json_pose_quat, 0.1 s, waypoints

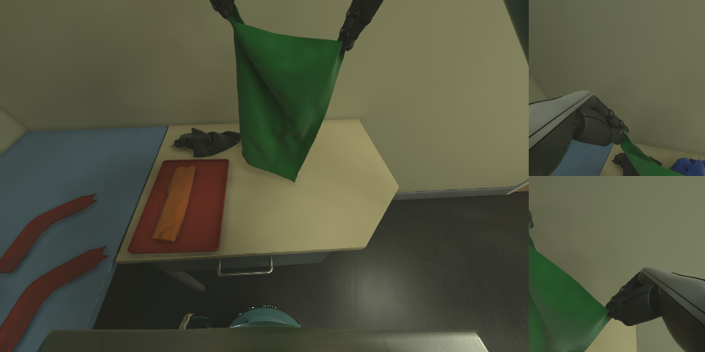R 569 -153 1233, 19 26 -95, 98 -7 17, 0, tips 13 45 123, 22 49 125, 3 47 126. L 603 68 1276, 44 -13 -89, -69 -69 -24, 0, tips 14 -46 124, 23 -51 126, 4 -44 123. Base. Head 0 52. Camera 143 0 1359, 62 0 -78, 0 -100 0
{"right": {"position": [0.569, -0.153, 1.233], "rotation": [0.029, -0.715, -0.680, -0.159], "gripper": 0.000, "thumb": [0.013, 0.045, 0.123], "index": [0.022, 0.049, 0.125], "middle": [0.003, 0.047, 0.126]}, "left": {"position": [0.603, 0.068, 1.276], "rotation": [0.032, -0.888, 0.394, -0.233], "gripper": 0.000, "thumb": [0.014, -0.046, 0.124], "index": [0.023, -0.051, 0.126], "middle": [0.004, -0.044, 0.123]}, "base": [0.000, 0.000, 0.000], "head": [0.001, 0.900]}

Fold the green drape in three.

{"right": {"position": [0.597, -0.175, 1.258], "rotation": [-0.029, -0.677, -0.727, -0.113], "thumb": [0.018, 0.068, 0.112], "index": [0.019, 0.031, 0.117], "middle": [0.005, 0.038, 0.121]}, "left": {"position": [0.601, 0.075, 1.264], "rotation": [0.007, -0.879, 0.413, -0.238], "thumb": [0.018, -0.071, 0.113], "index": [0.019, -0.032, 0.116], "middle": [0.005, -0.040, 0.120]}, "base": [0.000, 0.000, -0.001], "head": [0.001, 0.886]}
